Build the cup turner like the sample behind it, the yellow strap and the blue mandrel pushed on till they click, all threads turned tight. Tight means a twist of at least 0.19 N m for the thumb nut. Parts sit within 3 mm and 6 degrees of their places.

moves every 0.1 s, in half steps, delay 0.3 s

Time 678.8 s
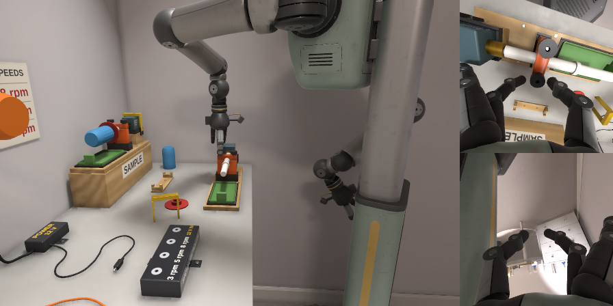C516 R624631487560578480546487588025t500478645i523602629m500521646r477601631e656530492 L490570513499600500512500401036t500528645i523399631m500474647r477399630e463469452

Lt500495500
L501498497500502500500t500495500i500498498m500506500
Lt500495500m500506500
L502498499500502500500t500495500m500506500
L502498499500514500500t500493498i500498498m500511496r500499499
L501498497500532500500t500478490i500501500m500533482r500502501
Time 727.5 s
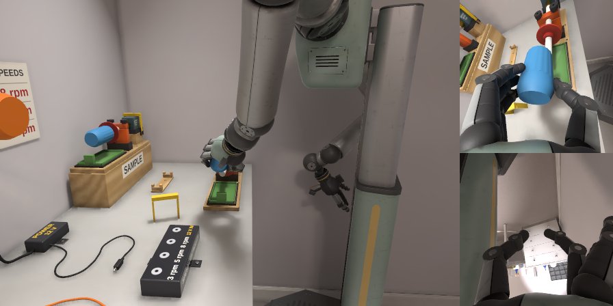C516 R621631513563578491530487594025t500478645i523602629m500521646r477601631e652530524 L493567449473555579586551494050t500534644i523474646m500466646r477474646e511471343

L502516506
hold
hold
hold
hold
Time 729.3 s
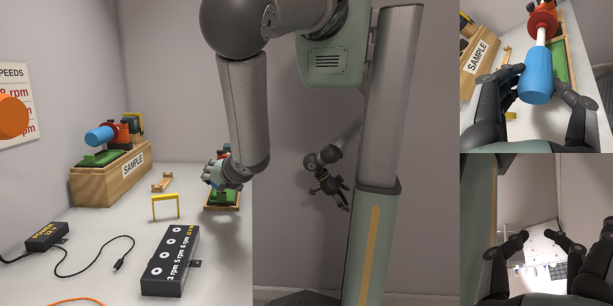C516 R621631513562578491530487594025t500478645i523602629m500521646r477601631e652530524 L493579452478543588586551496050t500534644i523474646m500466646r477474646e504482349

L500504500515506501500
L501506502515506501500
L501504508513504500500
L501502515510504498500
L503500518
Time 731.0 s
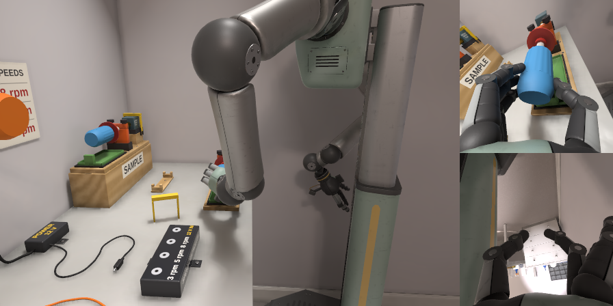C516 R621631513563578491530487594025t500478645i523602629m500521646r477601631e652530524 L493581460485526595586551499050t500534644i523474646m500466646r477474646e499494357

L506496534
L509496529501498502500
L511494534
L511492541
L506492540
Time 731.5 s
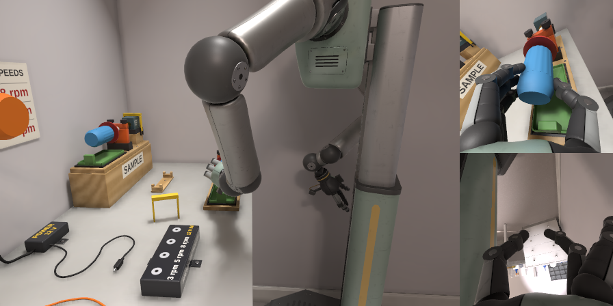C516 R621631513563578491530487595025t500478645i523602629m500521646r477601631e652530524 L494581470484527595586551500050t500534644i523474646m500466646r477474646e497498361

L505492537
L502492529
L501492521502502499500
L500496513
L499498503
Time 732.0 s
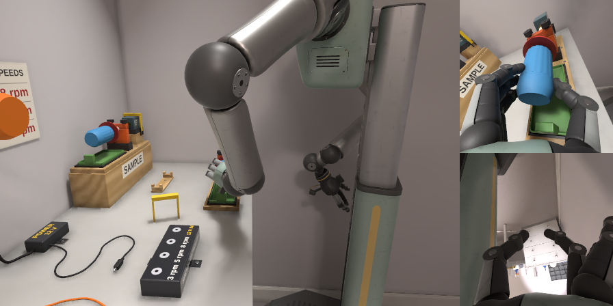C516 R621631513563578491530486594025t500478645i523602629m500521646r477601631e652530524 L495581471483527595585552501050t500534644i523474646m500466646r477474646e497499362

L499498496
L498498490
hold
L500500494
hold
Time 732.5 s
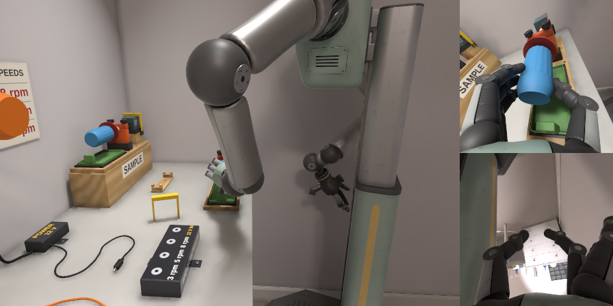C516 R622631514562578491530487594025t500478645i523602629m500521646r477601631e652530524 L495581470484526595586552501050t500534644i523474646m500466646r477474646e497498361

hold
hold
hold
L501500497
hold
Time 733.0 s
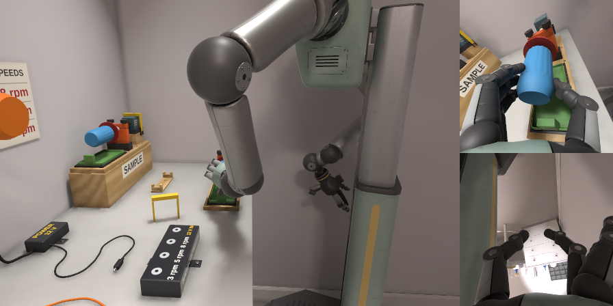C516 R621631513563578491530487594025t500478645i523602629m500521646r477601631e652530524 L495581469484526595586552501050t500534644i523474646m500466646r477474646e498498360

hold
hold
L503498503498500501500
L503498507
L503498509498498501500
L503498509
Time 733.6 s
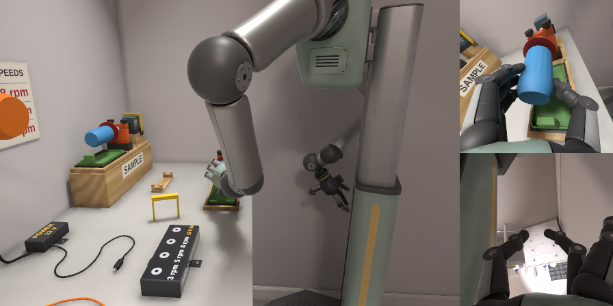C516 R621631513563578491530487595025t500478645i523602629m500521646r477601631e652530524 L495581468484526595586552501050t500534644i523474646m500466646r477474646e498498360

L503500508
L502500506
hold
hold
Lt500478494i500512497m500513498r500512497
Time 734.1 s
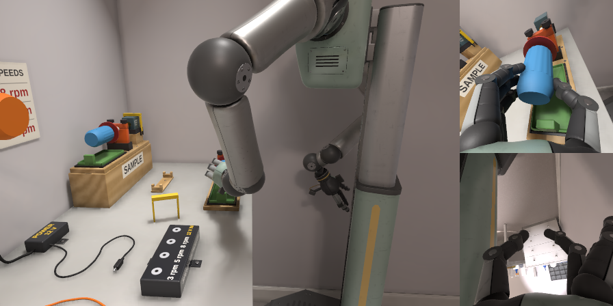C516 R621631513563578491530487595025t500478645i523602629m500521646r477601631e652530524 L495581470483527595585552501050t500534644i523474646m500466646r477474646e498499361

Lt500501500i500501500m500501500r500501500
Li500499500m500499500r500499500
hold
L501498504t500499500i500499500m500499500r500499500
Lt500500499i500499500m500499500r500499500
Lt500504500i500495500m500495500r500495500
Lt500509500i500486500m500491500r500487499
Lt500512501i500484500m500491500r500483499
Lt500507501i500489500m500495500r500489500
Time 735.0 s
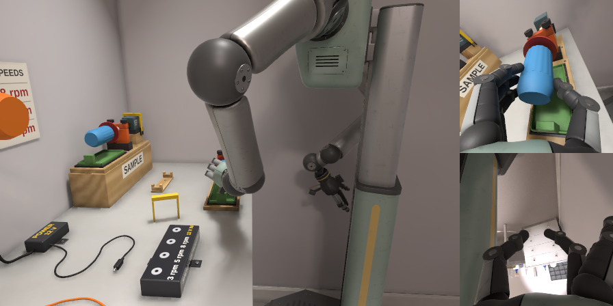C516 R621631513563578491530487594025t500478645i523602629m500521646r477601631e652530524 L495581470483527595585552501056t500537644i523471646m500464646r477471647e498498361

Lt500502501i500496500m500499500
Lm500501500
L503500501
hold
hold
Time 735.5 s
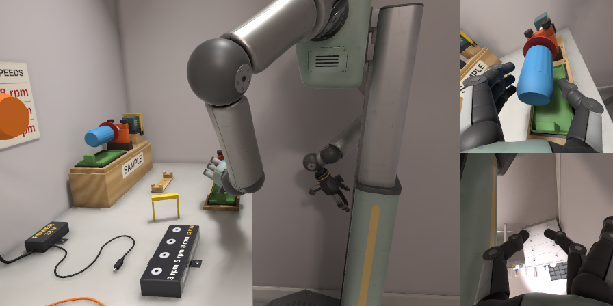C516 R621631513563578491530487595025t500478645i523602629m500521646r477601631e652530524 L495581470483527595585552501072t500546645i523457646m500456647r477456647e497498361

L501498502
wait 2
L504494499
L504482492
L506468481
L506454470e510454469
L506452470e510450469
L504458477
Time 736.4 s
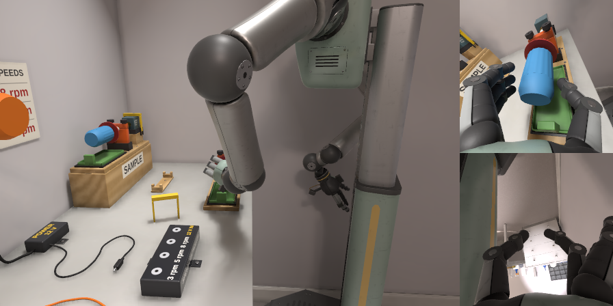C516 R621631513563578491530487595025t500478645i523602629m500521646r477601631e652530524 L496577468483527595585552501072t500545645i523457646m500456647r477456647e498495358

L504474488
L502490495
hold
hold
L501498502
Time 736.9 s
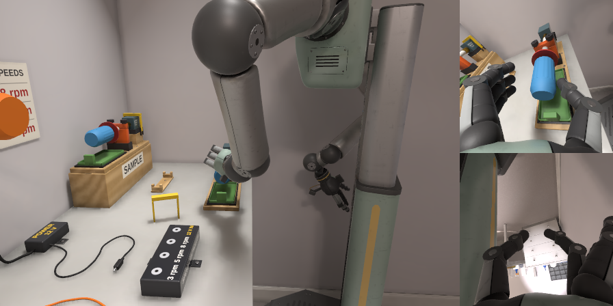C516 R621631513563578491530487594025t500478645i523602629m500521646r477601631e652530524 L497569463483527595585552501072t500545645i523457646m500456647r477456647e501487352

Li500499501
Lt500504501i500490501m500496501r500492501
Lt500514503i500472499m500486502r500475499
Lt500521502i500459494m500476501r500458493
Lt500523500i500460488m500475499r500453484
Li500471486m500483498r500471488
Lt500512497i500483489r500486491
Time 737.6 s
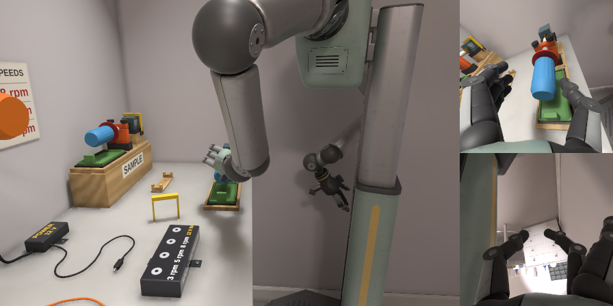C516 R621631513563578491530487595025t500478645i523602629m500521646r477601631e652530524 L496569463483527595585552501096t500557647i523431647m500443649r477433647e501486352

Li500488491r500492493
hold
L503496501t500500499m500501500r500495496
L503482501t500495500m500505500
L500468500499502503500t500492500m500508500
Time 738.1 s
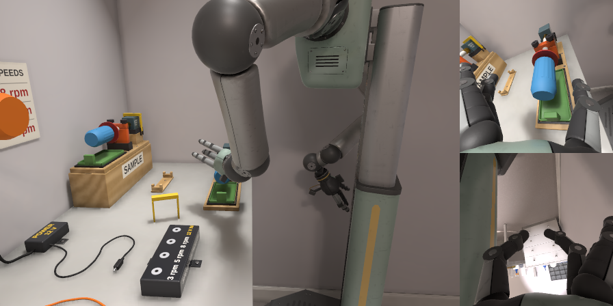C516 R621631513563578491530487594025t500478645i523602629m500521646r477601631e652530524 L496569463483527595585552501126t500574645i523399630m500427647r477400631e501487352

L492464496490506514500t500490500m500510500
L483466489483512528500t500490500m500510500
L475478486480516537500t500491500m500510500
L472490483477518543500t500493500m500503500
L472496483474518544500m500503499
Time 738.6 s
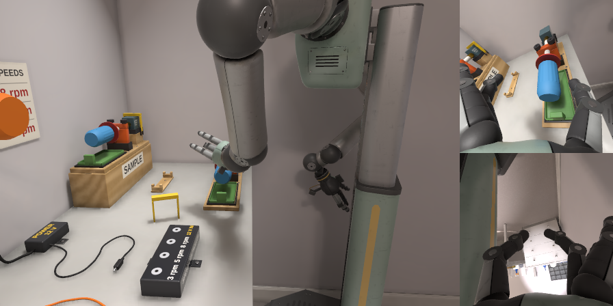C516 R621631513563578491530487595025t500478645i523602629m500521646r477601631e652530524 L494562462484532593579560493108t500564645i523397629m500438647r477397629e504478348

L470498481474518544500t500496502i500502502m500515501r500502502
L472498481474520544500t500504499i500500499m500500499r500500499
L472498483475522541500t500501499m500498500
L472498483474524539500t500499499r500499499
L470498481474526539500i500496497r500496497
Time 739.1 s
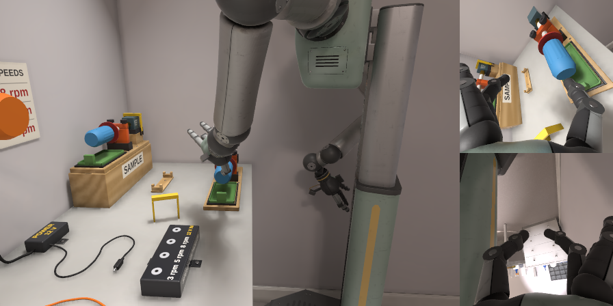C516 R621631513563578491530487594025t500478645i523602629m500521646r477601631e652530524 L486561456484546587546582465090t500558646i523398630m500450647r477398630e510470344

L470496483474528539500i500496496
L472498483473528538500r500498498
L472498483475530537500i500499499
L470498481475530537500
L470498481475532535500
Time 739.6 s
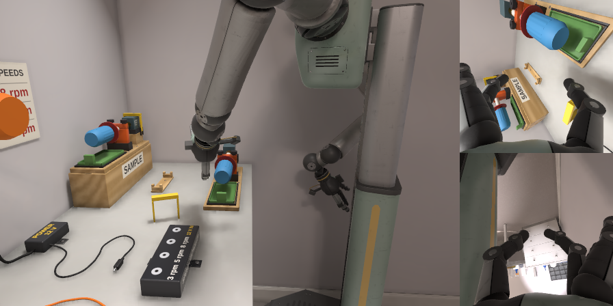C516 R621631513563578491530487594025t500478645i523602629m500521646r477601631e652530524 L478561451485560578504579439095t500557645i523398629m500444647r477397629e512466342

L472498483474534533500
L470496483475536531500
L472498483475536531500
L472498483475536531500
L472498483475536531500
